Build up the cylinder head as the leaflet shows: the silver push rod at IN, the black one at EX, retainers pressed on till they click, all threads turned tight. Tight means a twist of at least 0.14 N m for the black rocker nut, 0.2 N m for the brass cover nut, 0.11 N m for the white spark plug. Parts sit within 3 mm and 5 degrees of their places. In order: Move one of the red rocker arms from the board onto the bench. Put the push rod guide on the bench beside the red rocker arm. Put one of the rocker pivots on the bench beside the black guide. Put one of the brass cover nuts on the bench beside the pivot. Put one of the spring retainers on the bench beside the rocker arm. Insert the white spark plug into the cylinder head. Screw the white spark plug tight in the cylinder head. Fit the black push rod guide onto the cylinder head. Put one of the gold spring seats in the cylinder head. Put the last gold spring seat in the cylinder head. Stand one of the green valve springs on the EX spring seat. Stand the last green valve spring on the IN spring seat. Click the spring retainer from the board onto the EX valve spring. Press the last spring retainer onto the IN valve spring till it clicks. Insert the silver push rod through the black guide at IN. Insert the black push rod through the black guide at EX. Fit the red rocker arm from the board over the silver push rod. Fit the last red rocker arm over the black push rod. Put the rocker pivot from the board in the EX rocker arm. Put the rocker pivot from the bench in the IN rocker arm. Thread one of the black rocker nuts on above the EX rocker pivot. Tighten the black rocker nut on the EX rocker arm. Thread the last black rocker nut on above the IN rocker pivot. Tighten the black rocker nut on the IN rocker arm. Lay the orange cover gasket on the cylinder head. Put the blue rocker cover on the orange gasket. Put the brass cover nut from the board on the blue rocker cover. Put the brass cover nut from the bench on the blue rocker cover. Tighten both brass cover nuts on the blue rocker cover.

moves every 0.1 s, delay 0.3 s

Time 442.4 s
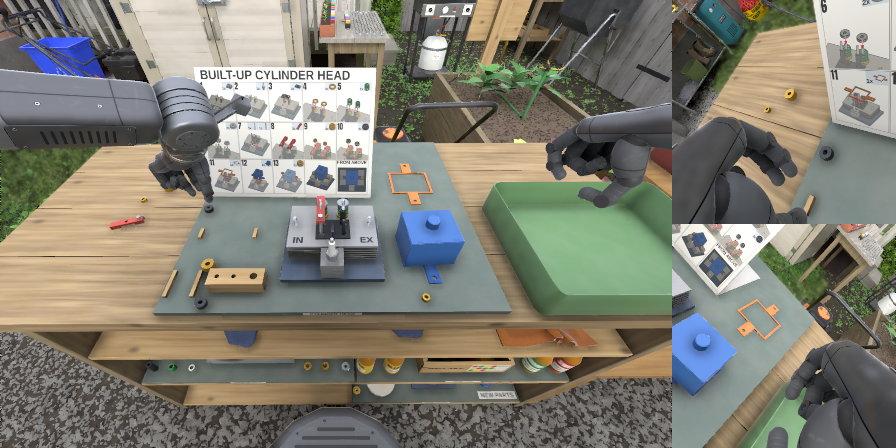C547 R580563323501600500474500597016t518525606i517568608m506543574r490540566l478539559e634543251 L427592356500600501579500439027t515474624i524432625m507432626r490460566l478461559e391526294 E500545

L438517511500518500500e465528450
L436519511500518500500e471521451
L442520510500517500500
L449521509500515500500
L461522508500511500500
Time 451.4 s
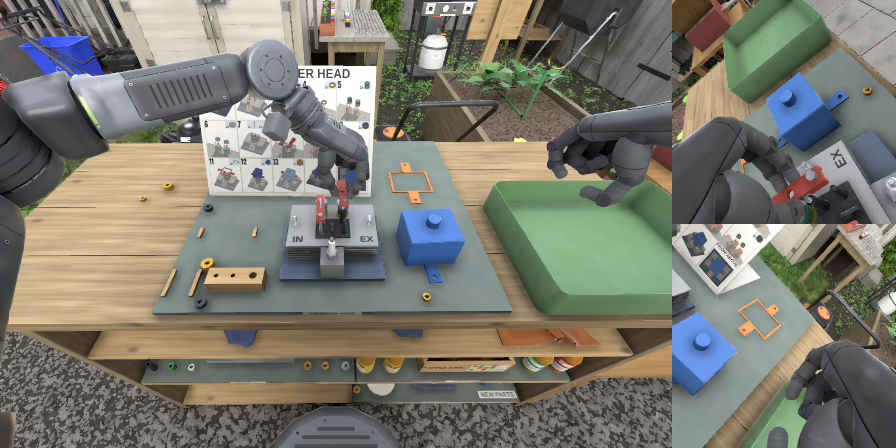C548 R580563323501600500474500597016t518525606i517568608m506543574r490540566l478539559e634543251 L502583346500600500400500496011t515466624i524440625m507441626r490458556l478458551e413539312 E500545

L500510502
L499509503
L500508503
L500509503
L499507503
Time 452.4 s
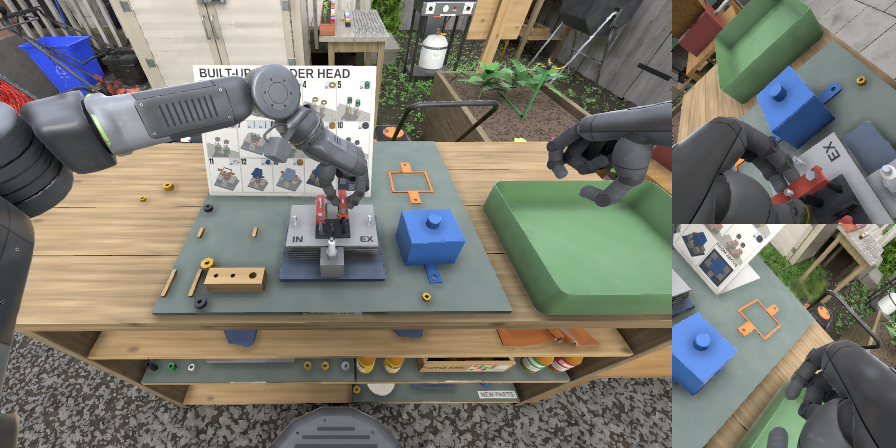C548 R580563323501600500474500597016t518525606i517568608m506543574r490540566l478539559e634543251 L502589346501600503400501499011t515466624i524440625m507441626r490458556l478458551e412543313 E500545

L499507504
L499508504
L499506504e493488495
hold
L500502503t501487496i499505499m499508497
Lt500496499i500502500m499503499
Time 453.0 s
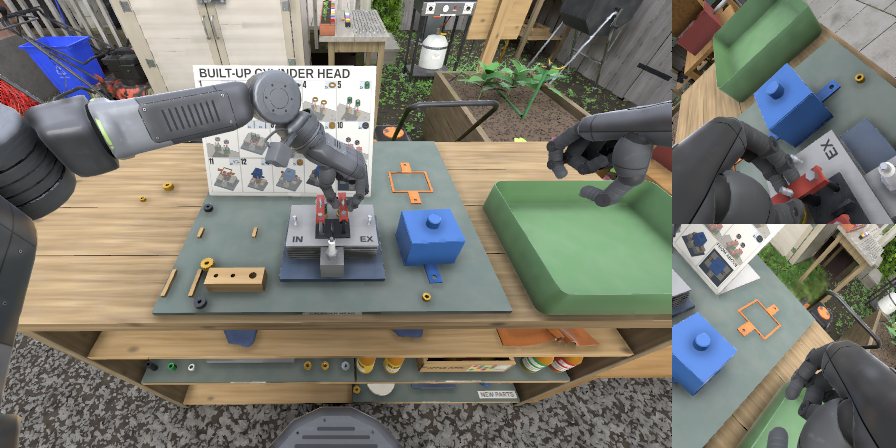C548 R580563323501600500474500597016t518525606i517568608m506543574r490540566l478539559e634543251 L502592347501600503400501499011t515466624i524440625m507441626r490458556l478458551e412544313 E500545

Lt500501500i500499500m500499500
Lt500501500
Lt500501500i500498500m501498500
Lt500502500i500497500m500498500
Lt500503500m500497500
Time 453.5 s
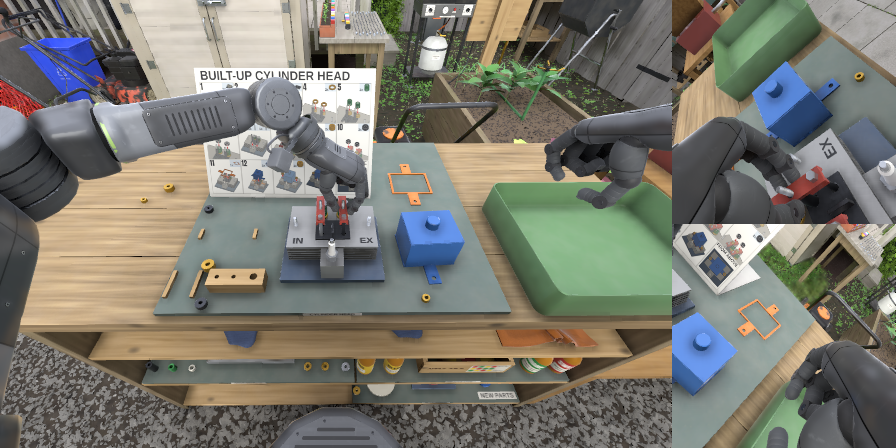C547 R580564323501600500474500597016t518525606i517568608m506543574r490540566l478539559e634543251 L502593347501600503400501499014t515468625i524439625m507439626r490458556l478458551e412545313 E500545

Lt500502500i500499500m500497500r500500501l500500501
Lm500498499r500500503l501502503
Lm499499499r500501503l501503504
Lr500502507l500501504
Lm499500500r500501505l500501503
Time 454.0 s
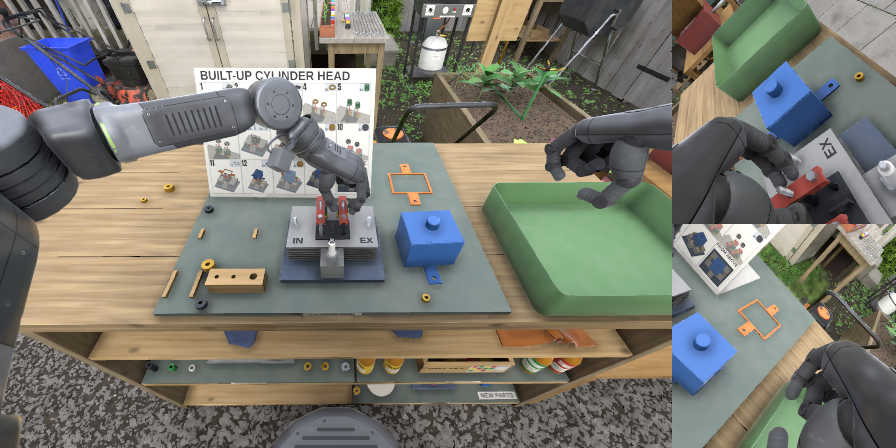C547 R580564323501600500474500597016t518525606i517568608m506543574r490540566l478539559e634543251 L502593347501600503400501499020t515471625i524436625m507436626r490458557l478458552e412545313 E500545

hold
Lr500500502l500500502
Lr500500502
L499500503l501500502
L499497503r500500501
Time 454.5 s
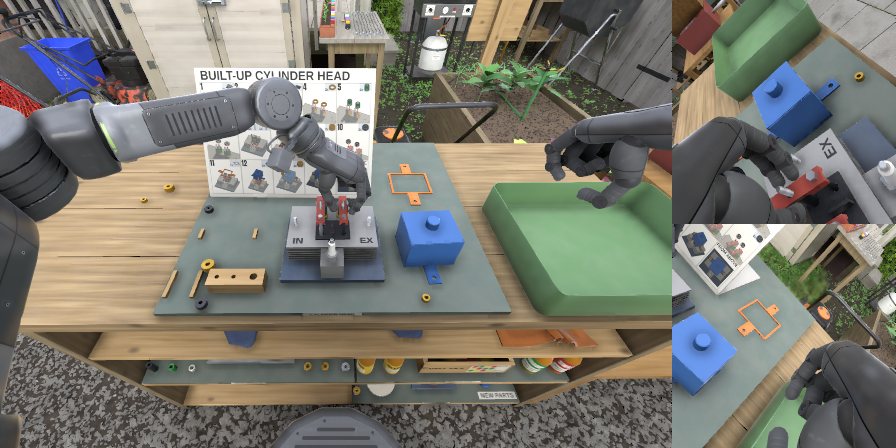C547 R580564323501600500474500597016t518525606i517568608m506543574r490540566l478539559e634543251 L502593347501600503400501499020t515471625i524436625m506435625r490459564l478461557e412545313 E500545

L500492503
L500483503l500500501
L499475503
L493469502500497501500
R498501502 L485469499500494500500e480469484
R495504501500497500500 L471474495500488500500
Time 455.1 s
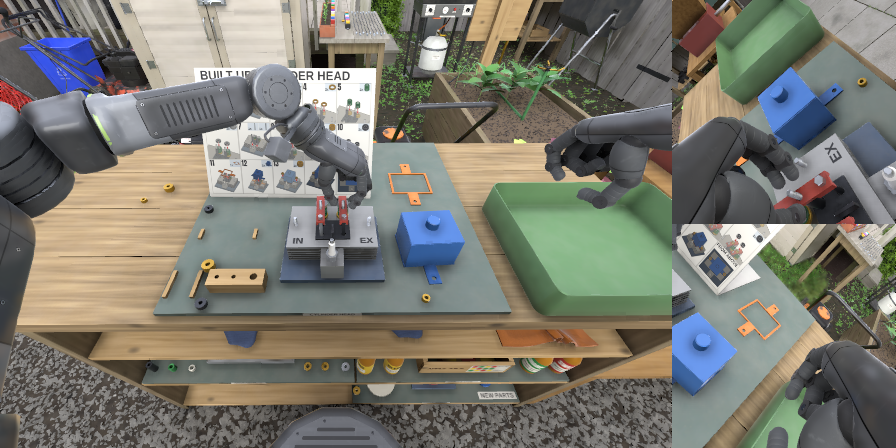C547 R580564323501600500474500597016t518525606i517568608m506543574r490540566l478539559e634543251 L502586347501600503400501499020t515471625i524436625m506435625r490460566l479461559e412542313 E500545

R490509499500494500500t499500500 L457482492499482500500
R482519497500488500500t500503499i501497499m500500499r500500499 L447488489499478500500
R474529495499483500500t500502500i500499500m500500501r499500500 L442492487499476500500e444480449
R468537494499478500500t500503499i500497499m500500499r500500499 L441493487499475500500
R464541493500475500500t500500501i500501500m500500501r500500501 L442492487499475500500
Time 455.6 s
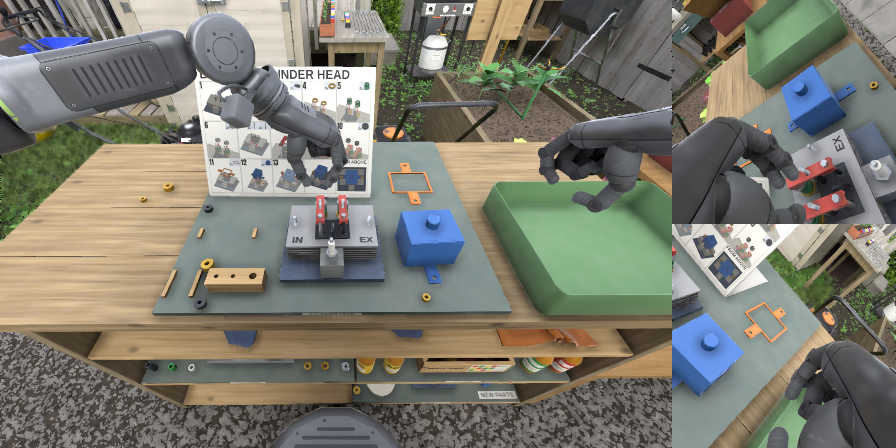C548 R576567322501600500465500594015t517526606i517568608m506543574r490540566l478539559e634544251 L485573342499600503403500474020t515471625i524436625m506435625r490460566l479461560e396533301 E500545

R463544492500473501500 L443493487498475500500
R462544492500473501500 L442493487498475499500
R462544492500473501500 L441493487499475499500e464510438
R463544492499474500500 L440493487499475500500
R468541493499477500500 L442493487499475500500
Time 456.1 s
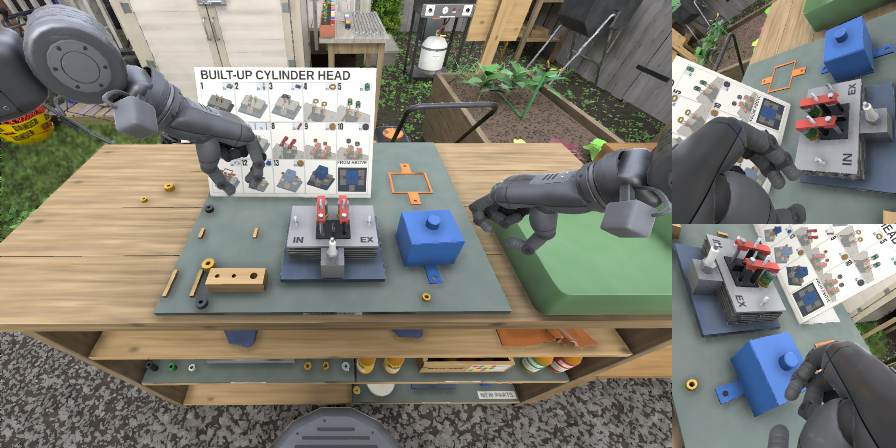C547 R559589318501600500428501569013t517527607i518567608m506543575r490540566l478539559e634545257 L455569334500600501425501434020t515471625i524436625m506435625r490460566l479461560e375533278 E500545

R473539495500480501500 L443493487498475500500
R481534496500486501500 L447493488498478500500
R490526498500493500500e501503498 L456494491499482500500
R497518501500497500500 L469496494499487501500
R500510502 L483498498499493501500
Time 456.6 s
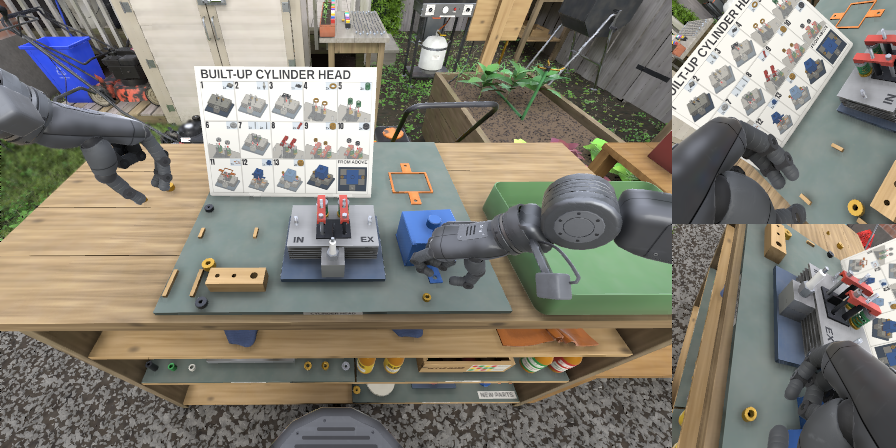C547 R544608313501600500407501538013t517527607i518567608m506543575r490540567l478539559e630545269 L427565327501600501458501409020t515471625i524436625m506435625r490460566l479461560e365540258 E500545

R501506502 L493500501499497500500
L497500502
L499500502500500500500
hold
R500502502
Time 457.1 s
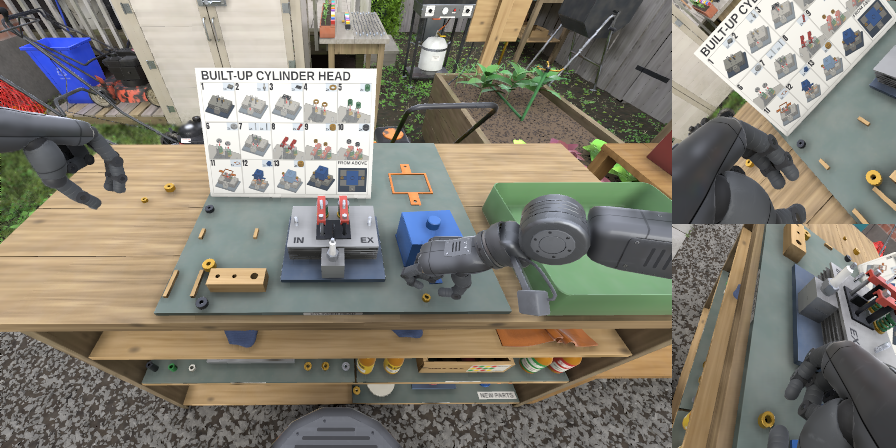C547 R542615313501600500406501534013t517527607i518567608m506543575r490540567l478539559e628547274 L416564324500600500474500403020t515471625i524436625m506435625r490460566l479461560e362545250 E500545

R500506502
R500511502
R500515503
R500518502
R500515502
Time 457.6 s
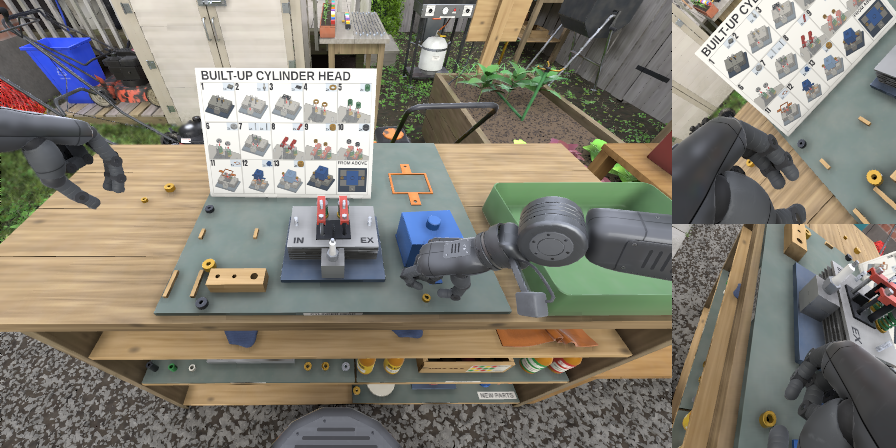C547 R542616313501600500406501534013t517527607i518567608m506543575r490540567l478539559e628547274 L416564324500600500474500403020t515471625i524436625m506435625r490460566l479461560e362545250 E500545

R501510502
hold
hold
hold
R500502502t500505499i500495500
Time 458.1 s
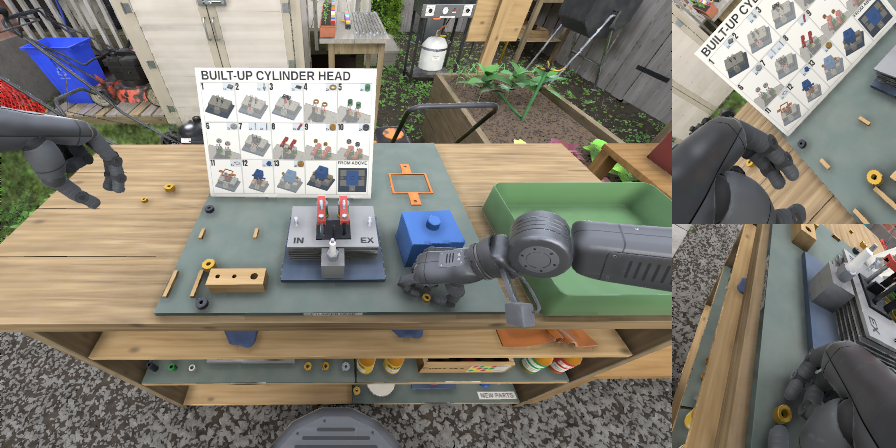C547 R542623313501600500406501534013t517527607i518567608m506543575r490540567l478539559e627549276 L416564324500600500474500403020t515471625i524436625m506435625r490460566l479461560e362545250 E500545

hold
Rt500504500i500495500
Ri500495500
Rt500501500i501495500
Rt500502500i501495500
Rt500499499i500499499
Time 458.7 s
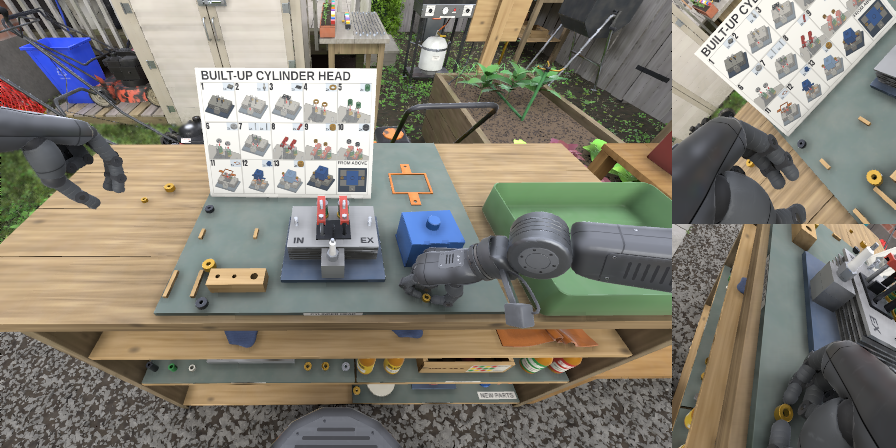C547 R542623313501600500406501534006t517532607i518562608m506543575r490540567l478539559e627550276 L416564324500600500474500403020t515471625i524436625m506435625r490460566l479461560e362545250 E500545

Rt500502498i500498498m500500498r500500498
Rt501505497i501495497m500500497r500500497l501500497
Rt501507497i501494497m500500497r500500497
Rm500500497r500500497
R501500502t500507498i501492497m500500497r500500497l501501498
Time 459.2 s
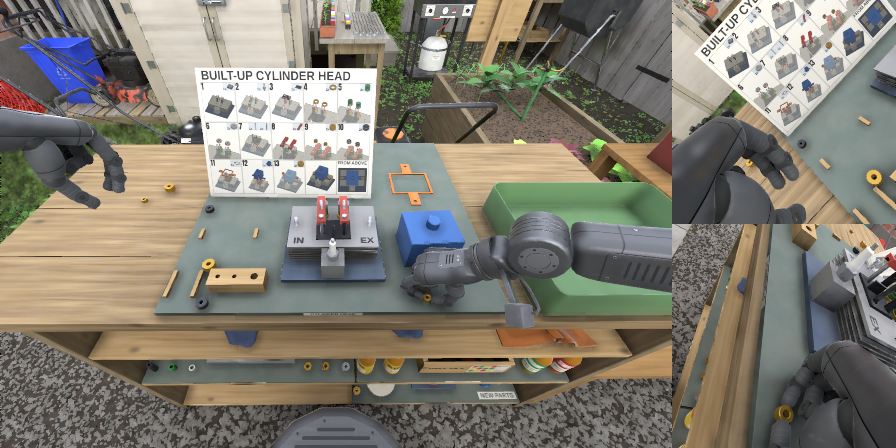C547 R542623313501600500406501534003t518533605i518559607m506543573r490540565l479539558e627550276 L416564324500600500474500403020t515471625i524436625m506435625r490460566l479461560e362545250 E500545

Rm500500497r500500497l501501498
R500500503m500500497r500500497l500501498
hold
Rt501507497m500500497r500501497l500500498
hold
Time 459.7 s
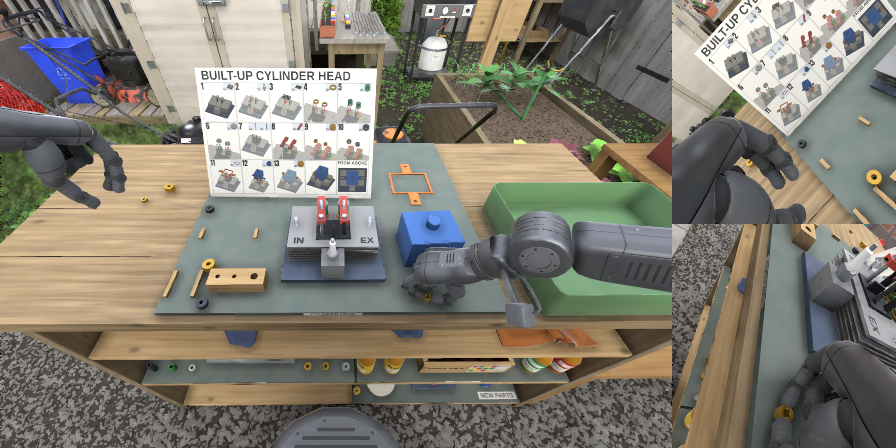C547 R542622313501600500406501534003t517533606i518559608m506543569r490540561l479540555e627549276 L416564324500600500474500403020t515471625i524436625m506435625r490460566l479461560e362545250 E500545

Rm500500497r500501498l500501498
hold
R502502501m500501498r499501499l500501499
hold
hold
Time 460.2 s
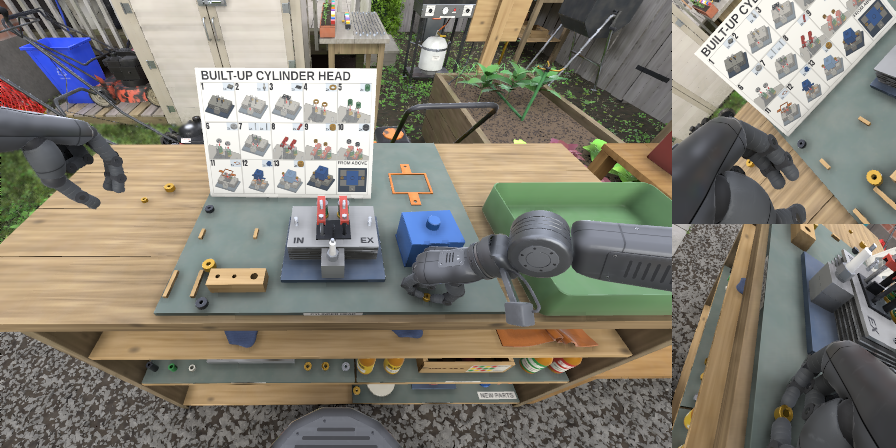C547 R542622313501600500406501534003t518533606i518559608m506544564r490541557l478541552e627549276 L416564324500600500474500403020t515471625i524436625m506435625r490460566l479461560e362545250 E500545

R500502502m500501499r500501499
hold
R500501502
R501498502
R501492502
R500482502
R499473503
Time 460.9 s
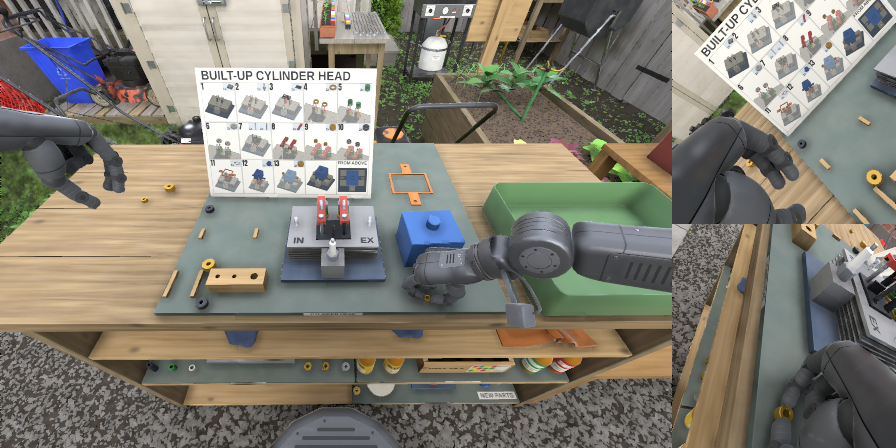C547 R542622313501600500406501534004t518533606i518559608m506545562r490542556l478541551e627550275 L416564324500600500474500403020t515471625i524436625m506435625r490460566l479461560e362545250 E500545

R494467507499501500500e505487485
R487464513499502500500e499480496
R476466523499504500500e491477511
R467472531499506499500
R460473538500508500500
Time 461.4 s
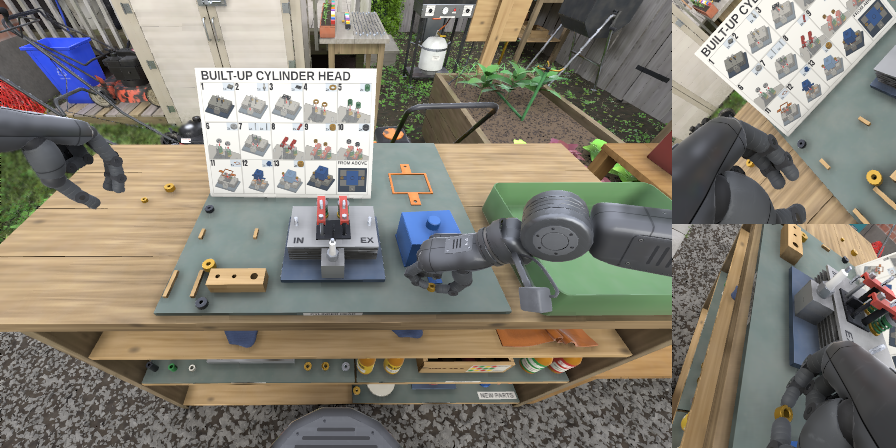C547 R541611314500600500406500535004t518533606i518558608m506545562r490542556l478541551e628546274 L416564324500600500474500403020t515471625i524436625m506435625r490460566l479461560e362545250 E500545

R458475540500508500500
R457474541500508500500e467471526
R457476540501508500500e464471523
R460480537501508500500e466475518
R465485534501507500500e470478513
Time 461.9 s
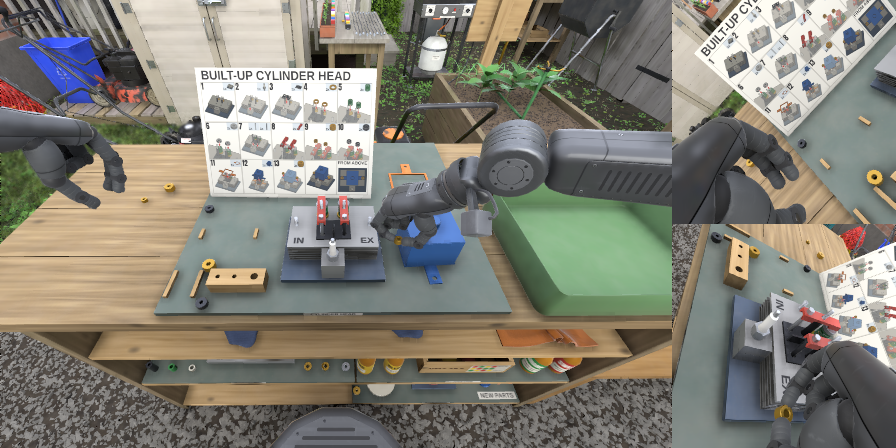C547 R522594331501600499411501546004t518533606i518558608m506545562r490542556l478541551e609532295 L416564324500600500474500403020t515471625i524436625m506435625r490460566l479461560e363545250 E500545

R475496525500505500500
R485505516
R494509509i502492495
R499508505
R500505503501501501500
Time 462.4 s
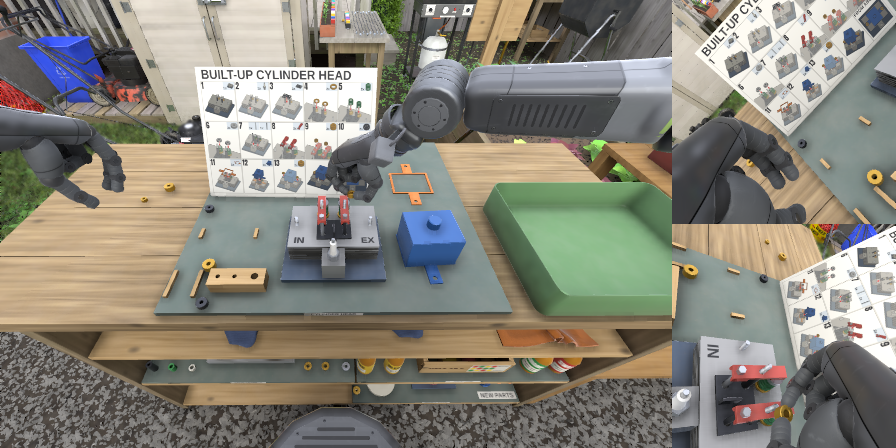C547 R505586345501600499417501556004t518533606i518558608m506545562r490542556l478541551e594527305 L416564323500600500474500403020t515471625i524436625m506435625r490460566l479461560e363545250 E500545

hold
R500500503500500500500
hold
hold
R499501502502500500500
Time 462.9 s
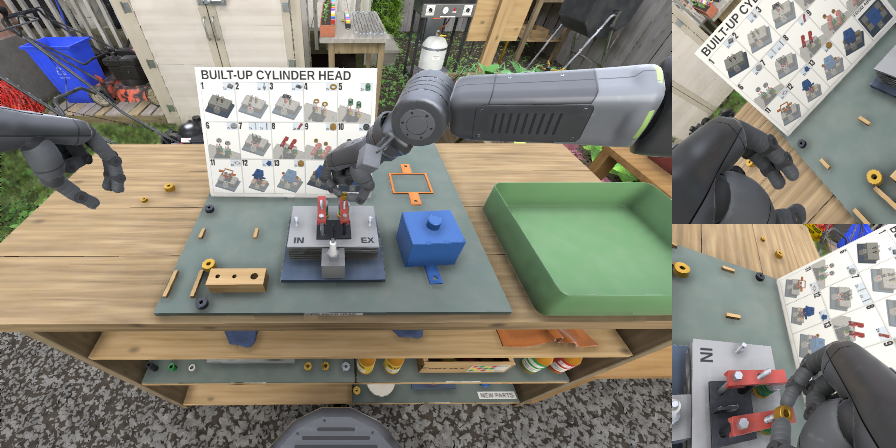C547 R503589347500600500418500557004t518533606i519558608m506545562r490542556l478541551e592529306 L416564323500600500474500403020t515471625i524436625m506435625r490460566l479461560e363545250 E500545

R499501502504500499500
R499501503506500499500
R499501503508500500500
R499502503508500500500
R499503502507499499500e506485490
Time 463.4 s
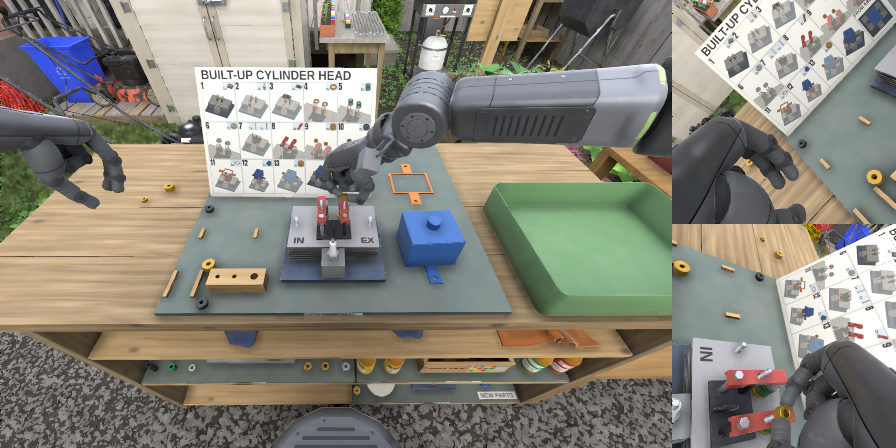C547 R503589347501600504418499557004t518533606i519558608m506545562r490542556l478541551e592528306 L416564323500600500474500403020t515471625i524436625m506435625r490460566l479461560e363545250 E500545

R499505502504499499500
R499507502502500500500
R500509503
R500509503
R500508503t501505498i501493496
